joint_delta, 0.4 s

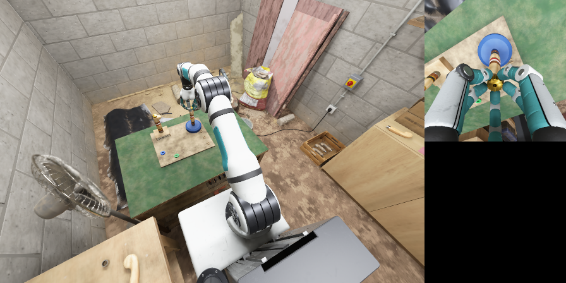R joints 4 57 56 0 67 167, 765 -46 208, -1 0 -100, -99 -15 1, 25, tips 0 -21 146, 19 -7 146, 12 16 146, -12 17 146, -20 -7 146. Torso joints 778. Base. Camera 10 156 895, 53 -25 -81, -42 -91 0

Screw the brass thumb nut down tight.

R499496506497494281505t500497500i503500500m502503500r498502500l498500500 B500500500
